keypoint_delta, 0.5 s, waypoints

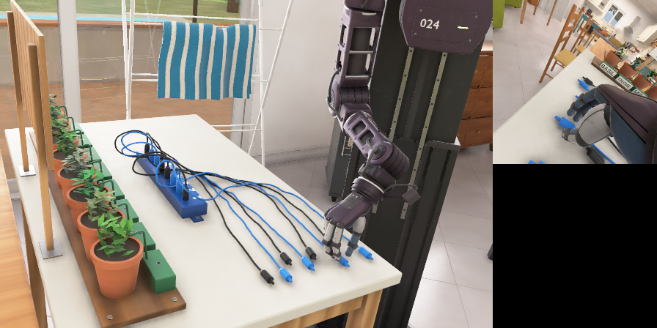R 237 514 780, 1 99 -14, -87 -6 -48, 19, tips 12 24 105, 20 55 105, 5 55 105, -8 33 55, -18 33 50. Base. Camera 536, 4 40 92, 100 -9 0

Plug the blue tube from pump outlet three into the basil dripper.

R500513500497500498505500502t500500500r500500500l500500500 B500500500
